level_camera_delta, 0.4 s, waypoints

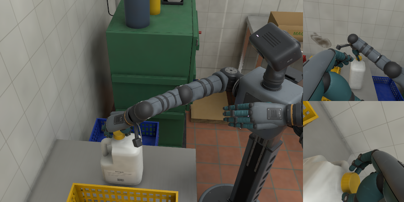R -133 804 748, 0 91 41, -100 -1 2, 48, tips 15 14 125, 24 77 125, 6 78 126, -10 43 56, -22 42 51. L 281 601 655, -35 66 66, 94 26 24, 96, tips 15 12 123, 21 -106 124, 4 -106 125, -13 -107 122, -28 -104 102. Camera 1073, 0 65 76, 100 1 0

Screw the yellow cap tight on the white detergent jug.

R501501503500500500506t500498500i500504500m500503500r500497507l500499506 L500500500500500500500
